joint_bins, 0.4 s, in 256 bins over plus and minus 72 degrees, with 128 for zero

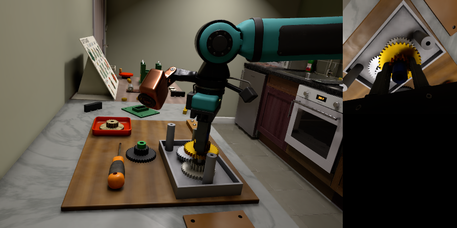R joints 0 4 93 0 83 17, 700 0 100, 0 0 -100, 30 95 0, 34. Camera 775 509 334, 0 -95 -32, -100 -4 9

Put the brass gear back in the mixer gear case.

128 128 131 128 124 128 56
